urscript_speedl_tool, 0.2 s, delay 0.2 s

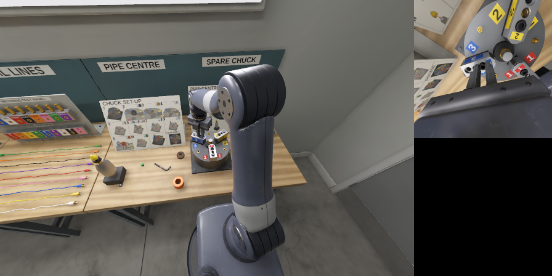R -34 547 479, 0 100 -1, 90 -1 -44, 14. Base. Head -5 50. Camera 699, 0 77 64, 100 0 0

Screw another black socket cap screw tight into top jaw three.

speedl(in_tool([0.000, 0.000, 0.000, -0.03, -0.01, 2.15]), a=5)
rq_move(255)
set_base([0.000, 0.000, 0.00])
set_head([0.00, 0.00])
